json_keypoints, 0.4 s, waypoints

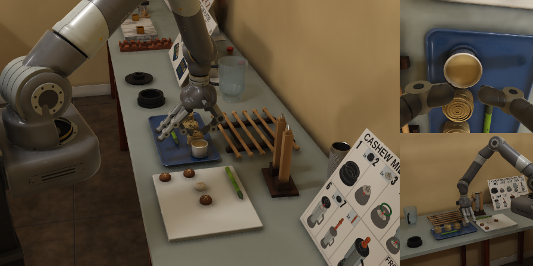R 565 229 883, -2 1 -100, -97 24 2, 26, tips 0 -26 157, 30 125 157, 0 23 160, -30 120 161. Base. Camera -104 -1016 1672, 42 77 -49, 88 -48 0
{"arm": {"points": [567.5, 228.2, 1002.9, 587.4, 223.9, 882.4, 543.1, 235.1, 883.4], "thumb": [0.0, -25.7, 157.4], "index": [30.3, 124.7, 157.0], "middle": [0.0, 23.2, 160.0], "ring": [-30.3, 120.3, 160.9]}, "base": [0.0, 0.0, 0.000]}

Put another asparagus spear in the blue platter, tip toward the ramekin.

{"arm": {"points": [576.6, 76.7, 1001.6, 593.9, 71.8, 880.8, 549.4, 83.4, 882.7], "thumb": [0.0, -26.1, 157.5], "index": [30.3, 124.8, 157.4], "middle": [0.0, 23.0, 159.9], "ring": [-30.3, 124.7, 156.7]}, "base": [0.1, 0.0, 0.000]}
